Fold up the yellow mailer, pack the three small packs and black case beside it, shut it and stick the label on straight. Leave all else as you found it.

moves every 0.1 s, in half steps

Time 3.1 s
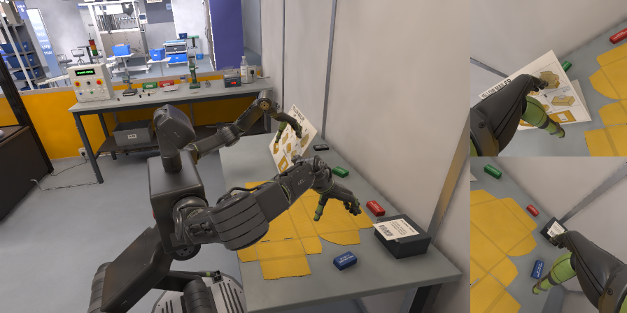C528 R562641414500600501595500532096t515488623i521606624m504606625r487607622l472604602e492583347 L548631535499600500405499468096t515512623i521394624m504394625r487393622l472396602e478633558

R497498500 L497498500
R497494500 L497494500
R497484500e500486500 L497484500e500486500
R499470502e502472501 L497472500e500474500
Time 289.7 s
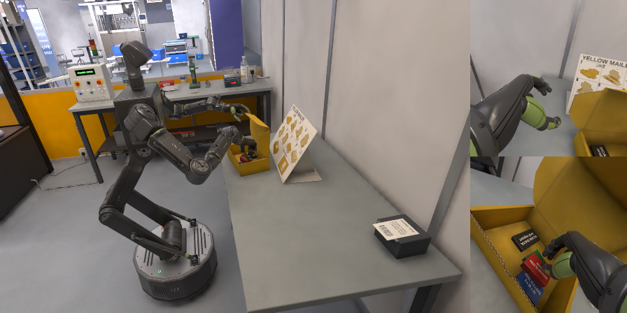C528 R501668574510599509571486569011t515534625i524560625m507560625r490540567l479539560e449637483 L500641644559564451423525441060t515491624i524416625m506416625r490460566l478461560e384636679

L503500500
hold
Rt496497500 Le501524483
Le503548461
Le504558447
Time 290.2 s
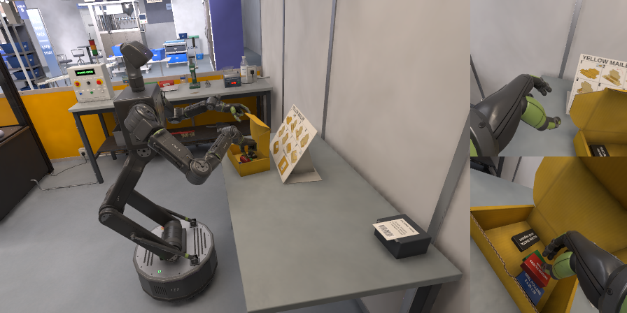C528 R501668574510599509571486569011t515534624i524560625m507560625r490540567l479539560e449637483 L500641644558564451423524441060t515491624i524416625m506416625r490460566l478461560e384641675

Le508556439
Le512554435
L503500500e515552430
Le519546425
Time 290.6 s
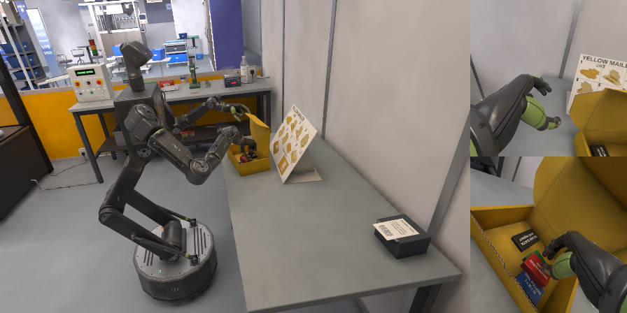C528 R501668574510599509571486569011t515534624i524560625m507560625r490540567l479539560e449637483 L500641644558564450423524441060t515491624i524416625m506416625r490460566l478461560e386652662

Le523542421
Le527536419
L503500500e530530419
Rt496497501 Le532522423
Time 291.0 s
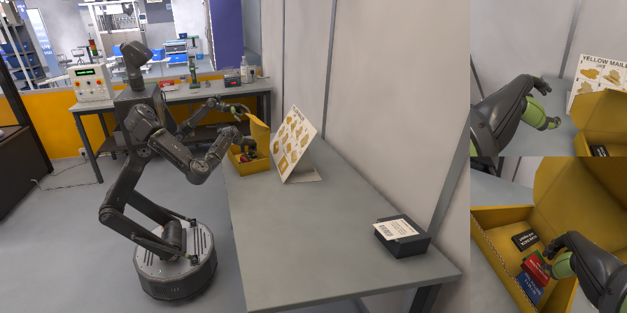C528 R501668574510599509571486569011t515534624i524560625m507560625r490540567l479539560e449637483 L500641644558564450423524441060t515491624i524416625m506416625r490460566l478461560e391660645

Rt496496501
Le508504481
hold
hold
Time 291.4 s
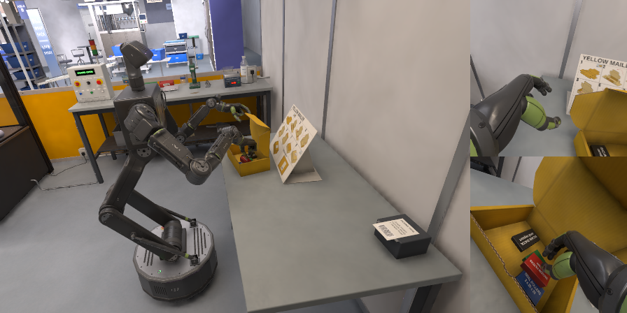C528 R501668574510599509571486569011t515534624i524560625m507560625r490540567l479539560e449637483 L500641644558565451423524441060t515491624i524416625m506416625r490460566l478461560e394662638

L546508507502500501500
L588514512
L603518504e565472515
L591524489e551474516
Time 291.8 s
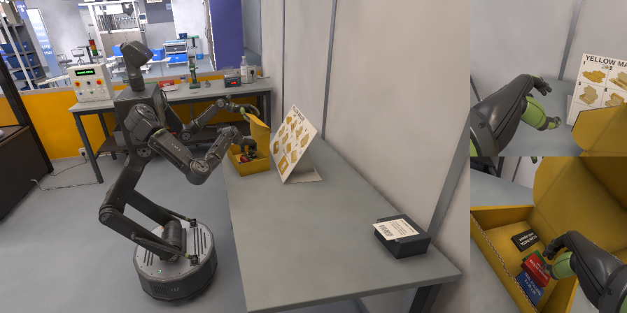C528 R501668574510599510571486569011t515534624i524560625m507560625r490540567l479539560e449637483 L514644645558565450422524442060t515491624i524416625m506416625r490460566l478461560e404658640

Rt497495501 L562530465e530488498
L529532441e504502488
L494522447
Rt496496502 L469512465500500500500
